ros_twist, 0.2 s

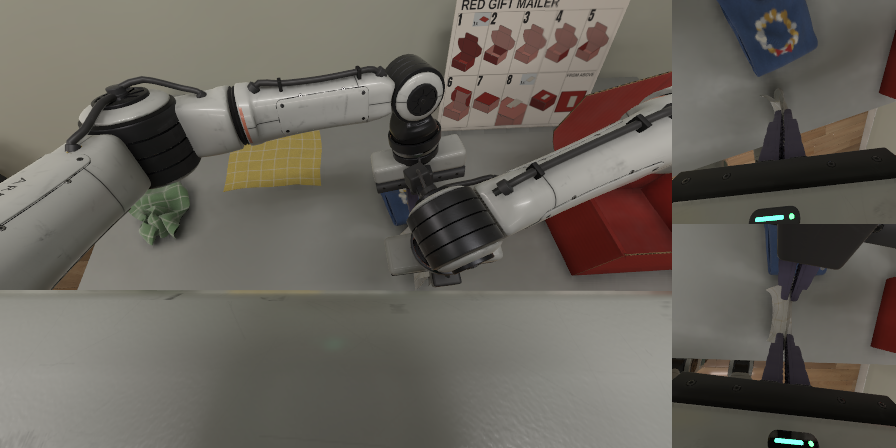R 299 -167 115, 23 -26 -94, 6 -96 28, 4. L 379 -160 114, -19 -28 -94, 5 -96 27, 3. Base. Head 0 62. Camera 134 0 568, 47 0 -88, 0 -100 0

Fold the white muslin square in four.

right_twist: {linear: {x: -0.004, y: 0.015, z: -0.015}, angular: {x: -0.04, y: 0.00, z: 0.00}}
right_gripper: {position: 0.006}
left_twist: {linear: {x: -0.001, y: 0.011, z: -0.016}, angular: {x: -0.08, y: 0.00, z: 0.00}}
left_gripper: {position: 0.000}
cmd_vel: {linear: {x: 0.000, y: 0.000}, angular: {z: 0.00}}
head: {pan: 0.00, tilt: 0.00}
